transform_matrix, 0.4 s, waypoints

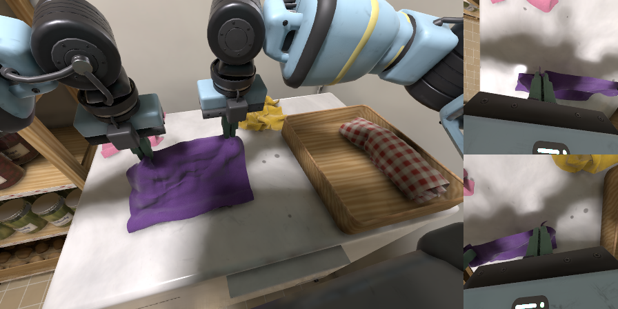R 515 -98 119, 17 1 -99, -1 -100 -1, 2. L 498 78 116, 16 1 -99, 0 -100 -1, 2. Base. Camera 212 -21 391, 65 -18 -74, -26 -96 0
right matrix: 0.986 -0.015 0.165 0.515 -0.017 -1.000 0.009 -0.098 0.165 -0.012 -0.986 0.119; gripper: 0.002
left matrix: 0.987 -0.003 0.161 0.498 -0.005 -1.000 0.008 0.078 0.161 -0.008 -0.987 0.116; gripper: 0.002
base: 0.000 0.000 0.000

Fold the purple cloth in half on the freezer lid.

right matrix: 0.959 -0.014 0.281 0.526 -0.017 -1.000 0.010 -0.098 0.281 -0.014 -0.960 0.170
left matrix: 0.961 -0.002 0.276 0.517 -0.005 -1.000 0.008 0.078 0.276 -0.009 -0.961 0.168
